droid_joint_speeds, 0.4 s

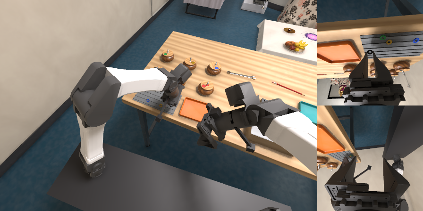R joints 33 -5 113 49 57 -34, 276 -71 981, -2 64 -77, -96 20 19, 75. L joints 31 22 98 34 101 23, 436 91 895, 46 -6 -88, 10 100 -1, 15. Camera 22 22 1495, 54 18 -83, 31 -95 0

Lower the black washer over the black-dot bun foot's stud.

[0.00, 0.00, 0.00, 0.00, 0.00, 0.00, 0.00, -0.45, 0.36, -0.80, 0.22, -0.17, -0.39, 0.80]
